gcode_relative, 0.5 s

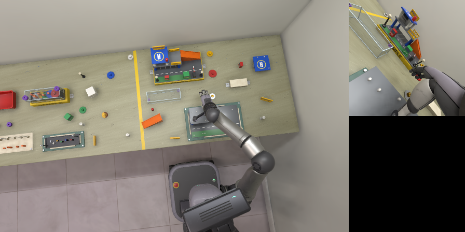R 555 -56 81, 0 0 -100, 100 2 0, 81, tips 13 -23 97, 18 99 98, 4 99 100, -10 100 96. Base. Camera 303 125 1319, 16 -2 -99, -12 -99 0

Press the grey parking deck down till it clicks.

G91 G1 X-0.4 Y-0.8 Z-3.5
M100 (thumb) -1.0 2.3 0.1
